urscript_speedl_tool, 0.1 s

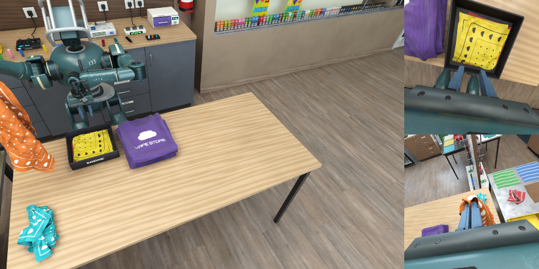R -713 495 721, 33 62 -72, -92 2 -40, 3. L -569 904 992, 4 99 -10, -91 0 -42, 35. Base. Camera 1102, 4 72 70, 100 -6 0

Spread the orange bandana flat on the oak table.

speedl(in_tool([0.000, 0.000, 0.000, 0.00, 0.00, 0.00]), a=5) # right
rq_move(255) # right
speedl(in_tool([0.000, 0.000, 0.000, 0.00, 0.00, 0.00]), a=5) # left
rq_move(174) # left
set_base([0.000, 0.000, 0.00])
